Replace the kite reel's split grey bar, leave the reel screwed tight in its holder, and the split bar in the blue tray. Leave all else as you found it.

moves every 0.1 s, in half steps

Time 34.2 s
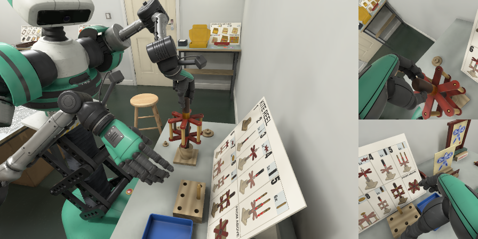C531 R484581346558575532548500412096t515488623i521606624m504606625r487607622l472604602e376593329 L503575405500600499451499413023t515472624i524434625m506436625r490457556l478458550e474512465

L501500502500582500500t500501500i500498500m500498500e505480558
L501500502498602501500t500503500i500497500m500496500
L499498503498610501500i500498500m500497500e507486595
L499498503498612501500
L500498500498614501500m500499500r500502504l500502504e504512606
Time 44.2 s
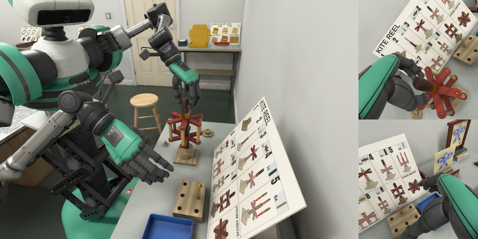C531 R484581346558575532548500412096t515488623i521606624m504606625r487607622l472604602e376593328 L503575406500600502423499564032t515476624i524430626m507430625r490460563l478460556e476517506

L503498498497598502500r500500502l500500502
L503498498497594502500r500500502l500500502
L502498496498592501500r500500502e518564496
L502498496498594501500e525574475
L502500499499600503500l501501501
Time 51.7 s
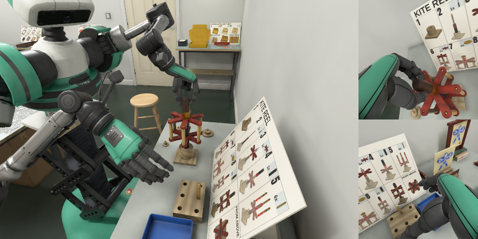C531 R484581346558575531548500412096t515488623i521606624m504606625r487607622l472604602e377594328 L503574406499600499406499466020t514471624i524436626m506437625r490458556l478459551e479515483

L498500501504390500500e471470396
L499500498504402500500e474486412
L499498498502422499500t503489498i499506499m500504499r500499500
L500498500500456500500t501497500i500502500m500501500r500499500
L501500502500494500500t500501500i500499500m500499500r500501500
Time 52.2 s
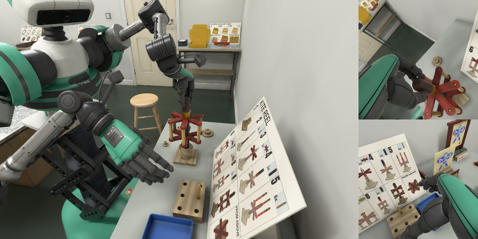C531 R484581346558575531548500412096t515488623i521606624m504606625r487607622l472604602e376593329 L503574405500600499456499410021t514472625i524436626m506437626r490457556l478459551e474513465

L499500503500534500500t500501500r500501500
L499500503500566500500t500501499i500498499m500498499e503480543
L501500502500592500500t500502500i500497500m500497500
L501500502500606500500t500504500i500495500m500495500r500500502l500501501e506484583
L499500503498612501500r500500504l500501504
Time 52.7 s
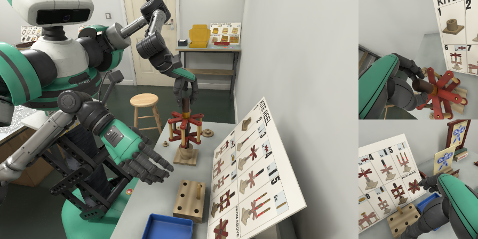C531 R484581346558575532548500412096t515488623i521606624m504606625r487607622l472604602e376593329 L503574406500600500411500454028t514475625i524432626m506433625r490458556l478459551e475509478

L501500502498612501500t501501500i499498500r500503504l500501503e506506605
L500498500498612501500m500499500r500501506l501501505
L499498498498612501500l501500503e501530598
L499498498498612501500r500499503l500499503
L502498499498608501500r500500502l500500502
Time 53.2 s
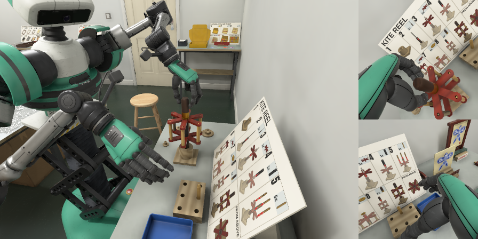C531 R484581346558575532548500412096t515488623i521606624m504606625r487607622l472604602e376593329 L503574406499600501415499552032t515477625i523430626m506430625r490460564l478460557e476515503

L502500499497602502500r500500502e501542551
L502500499497598502500
L502498496496594500500r500500501
L502498496497594502500l501501501e523574491
L502498499498596501500e527582472
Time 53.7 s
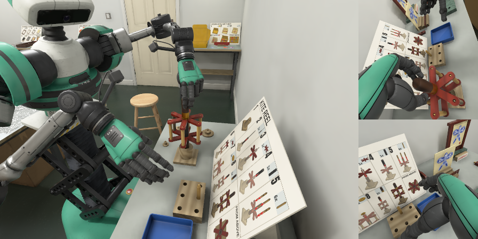C531 R483581346558575531548500412096t515488623i521606624m504606625r487607622l472604602e376593329 L503574405501600501488499599032t515476625i523430626m506430625r490460566l478461559e479529509

L503500501499604503500
L502500499499606503500t500495500i500505500m500504500
L498498497498596501500t500494500i500506500m500505500e517516421
L498498497498576501500i500506500m500505500
L499498498501542502500m500505500
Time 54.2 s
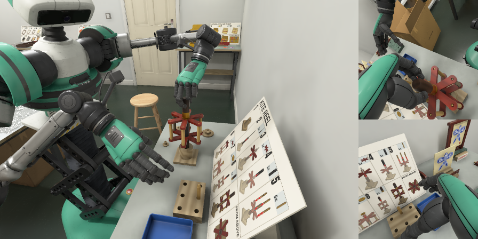C531 R484581346558575531548500412096t515488623i521606624m504606625r487607622l472604602e376593329 L504574405501600500568499574023t515472625i524434626m506435625r490460566l479461560e484538493

Lt500499499m500502500
Lt500493498i500504499m500502499r500500499l500500499
Lt501487497i499507498m500503498r500500497l500500498
Lt501484496i499508498m500505498l501500497
L500498500500490500500i499508497r500500497
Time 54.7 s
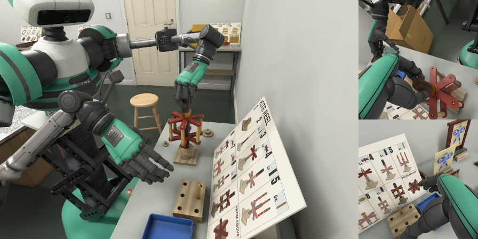C531 R484581346558575531548500412096t515488623i521606624m504606625r487607622l472604602e376593329 L503574405500600501572499570020t515471624i524436626m506436625r490460564l479461557e484538491

L500500500500462500500i499509497m499506498r500500497l501499497
L499500503500430500500r500500497e490488567
L499500506499406498500r500500497l500500498
L499500503499394498500r500499497l500500498
L498500501500394500500e477462559
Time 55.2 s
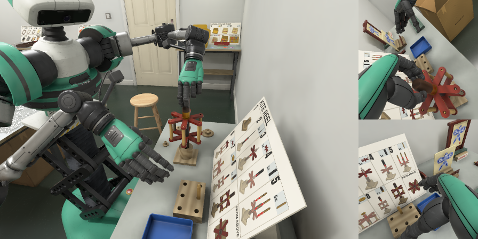C531 R484581346558575532548500412096t515488623i521606624m504606625r487607622l472604602e376593329 L504574405500600501514499599020t514471624i524436625m506436625r490460559l479460554e481535506

L498500501500400500500
L498500501500402500500t504485496r500499498l500499498
L499500503500402500500
L499502503501398497500e497454472
L499502503503392498500r499499499l500499499
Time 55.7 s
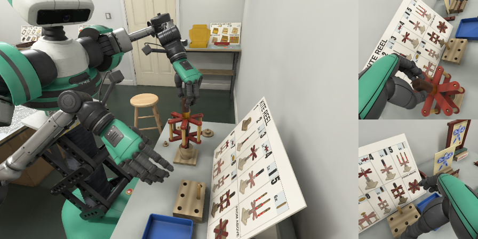C531 R484581346558575531548500412096t515488623i521606624m504606625r487607622l472604602e376593329 L503574406499600500430499572019t515471624i525436625m506437625r490458557l478459551e478524509

L500500500503388498500
L500500500503386498500e505462405
L501500502503386498500
L501500502503386498500e498480393
L500500500503386498500e492486392
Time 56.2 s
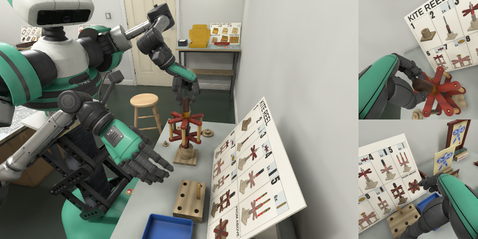C531 R484581346558575531548500412096t515488623i521606624m504606625r487607622l472604602e376593329 L503574406499600499403499477019t515471624i525436625m506437625r490458556l478458551e479516486

L498500501504386500500e476472393
L498500501504394500500e472476405
L498500501503408498500t503486496i498509498r500499500e477492425
L500500500502438499500t501493498i499504499m500503499
L500500500t500501500i500500499m500500499r500501500e493500476
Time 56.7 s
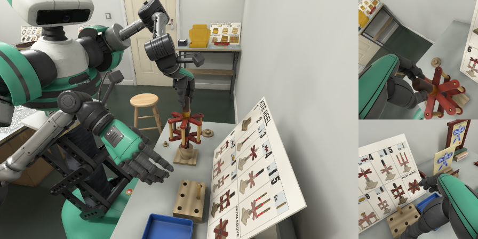C531 R484581346558575531548500412096t515488623i521606624m504606625r487607622l472604602e376593329 L503574405500600499454499411020t515471624i524436626m506437625r490457556l478458551e474512465

L499500503501514502500t500501500i500499500m500499500r500501500e496490505
L499500503501550502500t500501500i500498500m500498500
L501498502500580500500t500501500i500498500m500497500
L501498502498600501500t500503500i500497500m500496500e507480580
L499500503498610501500t500504500i500496500
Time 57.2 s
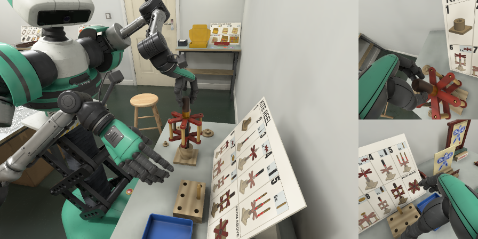C531 R484581346558575532548500412096t515488623i521606624m504606625r487607622l472604602e376593329 L503574406499600500417499444026t515474624i525433625m506433625r490458556l478458551e475509475

L499500503498614501500m500498500e506498602
L500500500498614501500t500501500r500501502l500500502
L499498498498612501500m500499500r500501506l500501503e503524604
L499500498498612501500i499500500m501499500l501502506
L501498497498610501500l500501504
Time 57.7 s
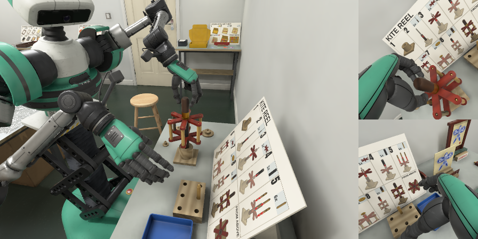C531 R484581346558575532548500412096t515488623i521606624m504606625r487607622l472604602e376593329 L503574406499600502410499543032t515477624i524430625m506431625r490459561l478460554e476513501

L502498499497606502500r500500502l500500503e500544566
L502498499497600502500r500500502l500500502
L503498498496594500500r500500502
Re500500500 L502498496497594502500r500500502l501500501e518568503
L502498496497594502500r500500502l501500501e526580482
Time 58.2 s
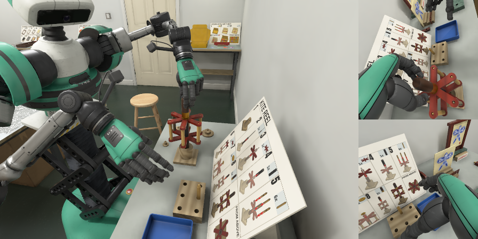C531 R484581346558575531548500412096t515488623i521606624m504606625r487607622l472604602e376593329 L503574405501600502479499598032t515477624i524430625m507430625r490459564l478460558e478526510

L502500499499600503500
L502500499499606503500t500498500i500501500l500501501
L498498497498602501500t500495500i500505500m500506500
L498500497498590501500t500495500m500509500
L499498498499558503500t500495500i500506500m500504500
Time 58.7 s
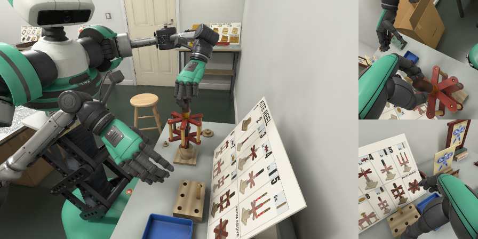C531 R484581346558575531548500412096t515488623i521606624m504606625r487607622l472604602e376593328 L504574405501600500564499577024t515473624i524433626m507435625r490459566l478461559e484538495

L497498499501524502500t501500500i500506500m500504500
L498500501t500497499i500502499m500501499
Lt501491498i499503499m500503499r500500498l501500498
Lt501488497i499503499m500503499r500500497
Li499505499r500500497l501499497
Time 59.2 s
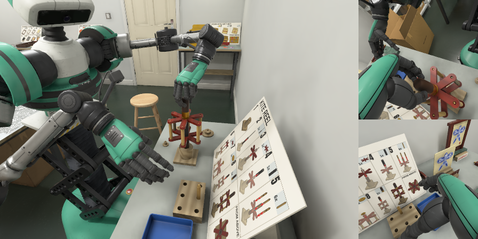C531 R484581346558575531548500412096t515488623i521606624m504606625r487607622l472604602e376593328 L503574405501600500571499570021t515471624i524434626m507437625r490459564l479461558e484539491

L500500500500480500500i499507498m499505498r500500497e499492517
L501500502500448500500t500491498r500500497l501499498
L500500504500420500500t501490498r500500497l500500498
L500500504500400500500t502488497i499507498m500505498r500500497l500500498e482474577
L499500503500392500500t503487496i499508498m500506498l500500498
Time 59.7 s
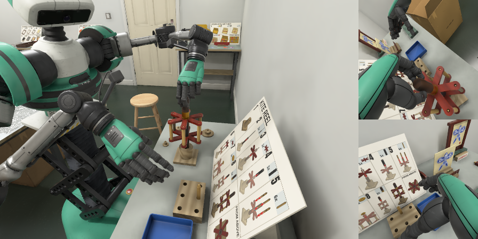C531 R484581346558575532548500412096t515488623i521606624m504606625r487607622l472604602e376593329 L504574405500600501527499596019t514471624i524435625m506438625r490459560l479460554e482535504

L498500501500396500500t503486496r500499497l500499498
L498500501499400498500l500499498
L498500501499402498500e486456508
L499500503500400500500r500499499l500499499
L499500503502396499500
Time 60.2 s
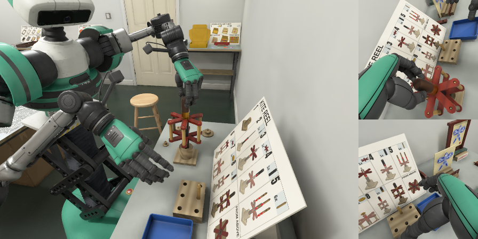C531 R484581346558575531548500412096t515488623i521606624m504606625r487607622l472604602e376594328 L503574406499600500439499579019t514471624i524435626m506438625r490458557l478459552e478525510

L498500501503390498500e503452440
L498500501503386498500
L500500500503386498500e502460400
L500500500503386498500
L500500500503386498500
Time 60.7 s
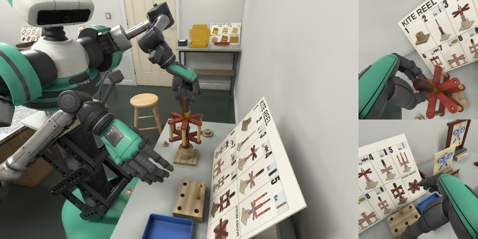C531 R484581346558575531548500412096t515488623i521606624m504606625r487607622l472604602e376593329 L503574406499600499401499489019t514471624i524435626m506439625r490458557l478458551e479515489

L498500501503386498500e488486392
L498500501503388498500e469466397
L500498500503400498500e470476413
L499498498502418499500
L500496500501452502500
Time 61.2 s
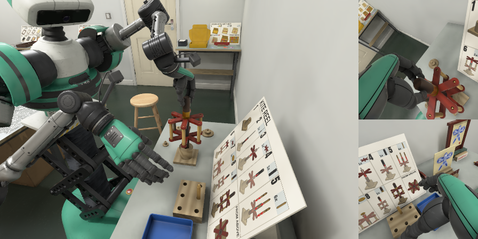C531 R483581346558575531548500412096t515488623i521606624m504606625r487607622l472604602e376593329 L503574405500600499450499413019t514471624i524435626m506439625r490458557l478458551e474512466

L500494500501482502500i498509497r499499499
L498490501
L498490501
hold
hold
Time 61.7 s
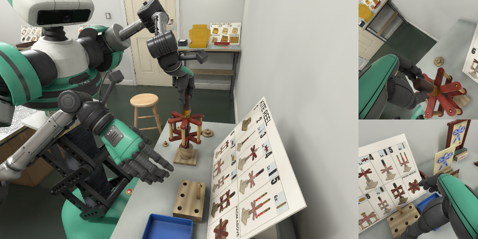C531 R484581346558575531548500412096t515488623i521606624m504606625r487607622l472604602e376593329 L503572406499600499457499410019t515471624i524435625m506439625r489457556l478458551e474512464

L500498500
hold
hold
hold
L500494500e493488500
L501486502e489480497
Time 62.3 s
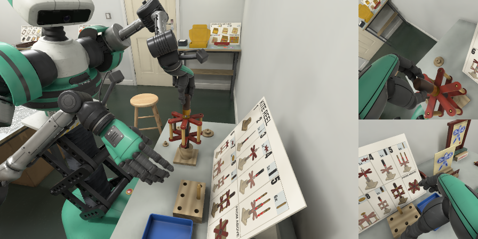C531 R484581346558575531548500412096t515488623i521606624m504606625r487607622l472604602e376593329 L503572405499600499457499410019t515471624i524435625m506439625r489457556l478458551e473511464

L500478504500504500500e486474504
L501476509500508500500e490476513
L506484525500520500500
L511492538500530500500
L511500545500536500500
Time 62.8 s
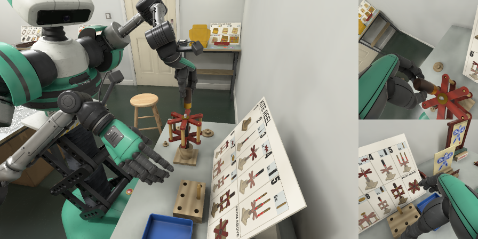C531 R484581346558575532548500412096t515488623i521606624m504606625r487607622l472604602e376593329 L504568411500600500442499419019t515471624i524435625m506439625r489457556l478458551e472506471

L512500547500536500500
L511500545500536500500
L511500545500538500500
L511500545500538500500e496494573
L511502545500536500500
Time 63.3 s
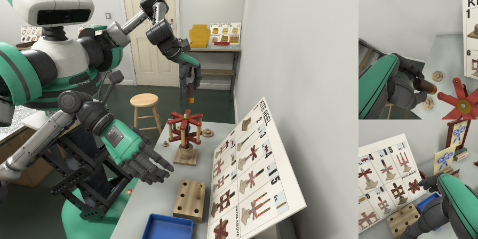C531 R484581346558575532548500412096t515488623i521606624m504606625r487607622l472604602e376593329 L508568423500600500418500443019t515471624i524435625m506439625r489457556l478458551e473504490

L510504543500536500500e498514577
L509508541500538500500
L509516537500538500500
L508526532500536500500
L507540526498536501500
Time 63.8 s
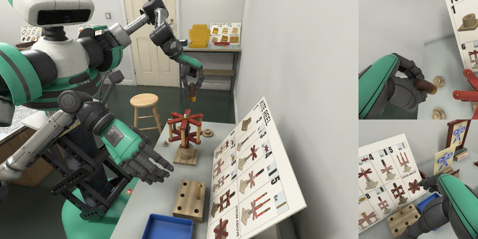C531 R484581346558575532548500412096t515488623i521606624m504606625r487607622l472604602e376593329 L510573433500600500403500475019t515471624i524435625m506439625r489457556l478458551e472509509

L504550521497536499500
L502562515499536498500
L500570512499538498500e496536540
L501574509497538499500e497542537
L501576509497536499500e499558540
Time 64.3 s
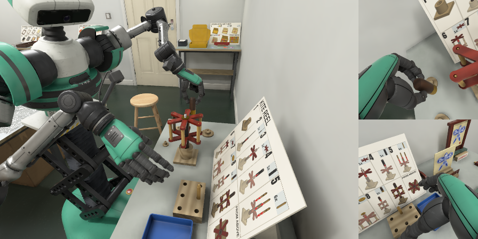C531 R484581346558575532548500412096t515488623i521606624m504606625r487607622l472604602e376593329 L511591437500600499400501509019t515471624i523435625m506439625r489457556l478458551e471520521

L501578509497536499500e499564536
L501578509497538499500e495558534
L501578509497538499500e490558530
L502576508497536499500e491554527
L502576508497534499500e493552519
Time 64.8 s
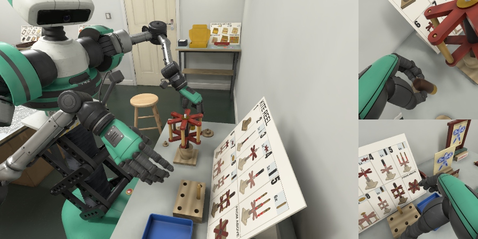C531 R484581346558575531548500412096t515488623i521606624m504606625r487607622l472604602e376593329 L512612439500600498409501542019t515471624i523435625m506439625r489457556l478458551e470535529

L502570508499532498500e494540513
L501554506500522500500
L501530502
L500518500
L500510500
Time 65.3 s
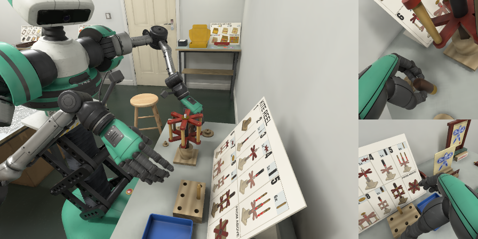C531 R484581346558575531548500412096t515488623i521606624m504606625r487607622l472604602e376593329 L512623440500600498416501554019t515471624i523435625m506439625r489457556l478458551e469541530

L500504500497500499500
hold
L500500500500500500500
hold
Lt501490498i499507498m500503499
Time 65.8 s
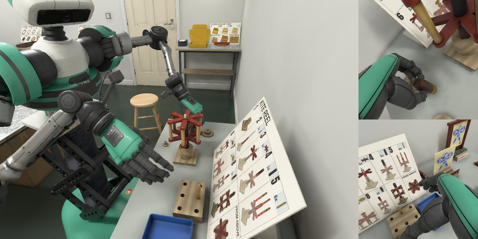C531 R484581346558575531548500412096t515488623i521606624m504606625r487607622l472604602e376593329 L512623440500600498416501554019t515471624i524435625m506439625r489457556l478458551e469542531

Lt500497499i500503499m500501499
Lt500501500i500499500m500499500
Lt500501500i500499500m500499500
Lt500501500i500498500m500498500
Lt500502500i500498500m500497500
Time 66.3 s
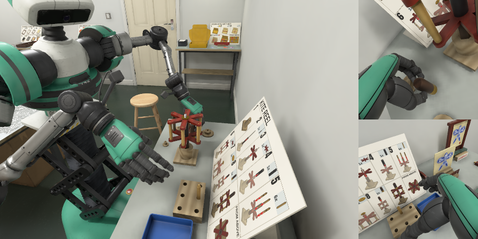C531 R484581346558575531548500412096t515488623i521606624m504606625r487607622l472604602e376593329 L512623440500600498416501554023t514473624i524433626m506437625r489457556l478458551e469542531

L500498500t500505500i500494500m500492500r500501501l500501501
L500488500t500508500i500493500m500490500r500501502l500500503
L500474500t501506500r500502506l500501504
L499456498500502500500i500498500r500501504
L498442497500506500500i500499500m500498501r501503504l501502505
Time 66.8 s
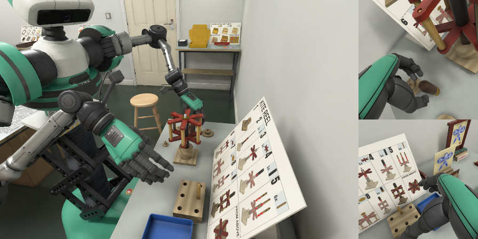C531 R484581346558575531548500412096t515488623i521606624m504606625r487607622l472604602e376593329 L512616440500600498416502555039t515480624i524426626m506426625r490459561l478460555e468540532

L496434490500518500500t500507500i500494500m500493501r501502503l501502503
L496430482500530500500t500512500i500488500m500488500r500501503l501501503
L495430477502536499500t500516500i500485500m500484500e497472499
L496430479503536501500t500512500i500488500r500499501e501470497
L496430479501536502500t500507500r500499501l500500501e497474495
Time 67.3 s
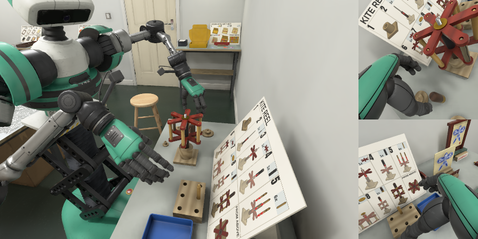C531 R484581346558575531548500412096t515488623i521606624m504606625r487607622l472604602e376593329 L511598435500600499435501576073t515497624i524409626m506409626r490461565l479461559e466534533

L496430479500536500500r500499501
L495430477500536500500r500499501
L493438474501534502500
L490448461500530500500
L488462446500522500500
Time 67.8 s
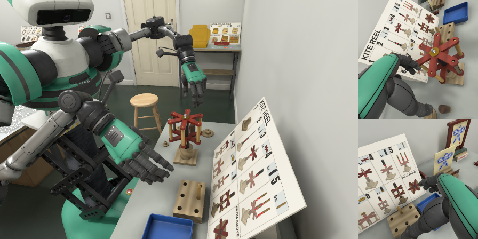C531 R484581346558575531548500412096t515488623i521606624m504606625r487607622l472604602e376593329 L509582427500600499460501592076t515499624i524408626m506408626r490460566l478461560e469529529

L485480430500514500500e529472444
L482494417500508500500
L480502418
L481506427500500500500
L486504447
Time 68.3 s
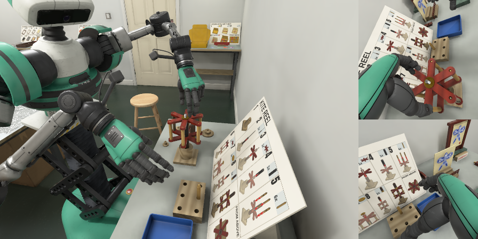C531 R484581346558575531548500412096t515488623i521606624m504606625r487607622l472604602e376593329 L504581406499600500465500594076t515499624i524408626m506408626r490460566l478461560e476524513

L493502469
L496502486
hold
hold
hold
L500506500
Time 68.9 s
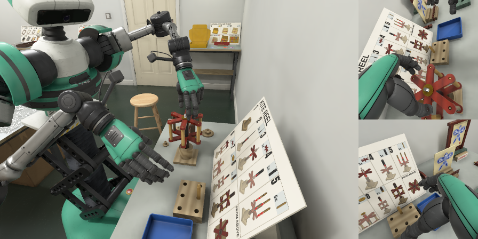C531 R484581346558575531548500412096t515488623i521606624m504606625r487607622l472604602e376593329 L504581404500600500465500594076t515499624i524408626m506408626r490460566l478461560e478523509

L500514500500502500500e501500497
L500522500e501500494
L502526499t500497500i500502500m500502500
L499526498i499500500m500501500
L497522499t500492500i500503500m500504499r500500499l501500498
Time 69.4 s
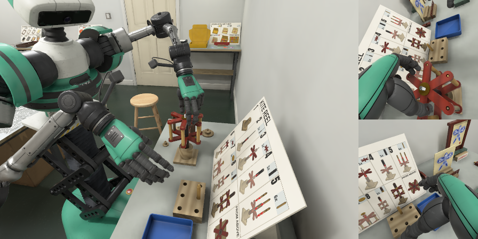C531 R484581346558575531548500412096t515488623i521606624m504606625r487607622l472604602e377594328 L504587403500600500466500594073t515497624i524408626m506409626r490460566l478461560e478524508

L498516501t500499500i500499500m501500500r500500501l501500500
L500510500t500495500i500503500m500503500r500500499l500500499
Lt500503500i500501500m500500501r500500501l500500501
hold
Lt500498500i500501500m500503500
